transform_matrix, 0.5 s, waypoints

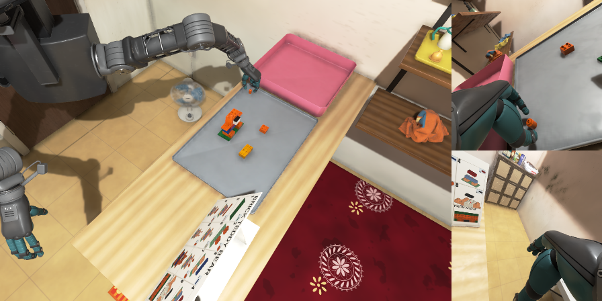R 636 10 1011, 0 0 -100, 100 0 0, 96, tips 15 -12 123, 21 106 124, 4 106 125, -13 107 122. L -11 810 816, -1 1 -100, -57 -82 0, 20, tips 15 -22 124, 16 -71 126, 6 -44 74, -10 -40 66. Base. Camera 950 424 1781, -53 16 -83, 21 98 5
right matrix: 0.001 1.000 0.001 0.636 1.000 -0.001 0.000 0.010 0.000 0.001 -1.000 1.011; gripper: 0.096; thumb: 0.015 -0.012 0.123; index: 0.021 0.106 0.124; middle: 0.004 0.106 0.125; ring: -0.013 0.107 0.122
left matrix: 0.820 -0.572 -0.014 -0.011 -0.572 -0.820 0.007 0.810 -0.015 0.002 -1.000 0.816; gripper: 0.020; thumb: 0.015 -0.022 0.124; index: 0.016 -0.071 0.126; middle: 0.006 -0.044 0.074; ring: -0.010 -0.040 0.066
base: 0.000 0.000 0.000

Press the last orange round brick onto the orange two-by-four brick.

left matrix: 0.820 -0.572 -0.014 -0.011 -0.572 -0.820 0.007 0.809 -0.015 0.002 -1.000 0.811; gripper: 0.011; thumb: 0.015 -0.028 0.124; index: 0.015 -0.065 0.126; ring: -0.010 -0.041 0.065
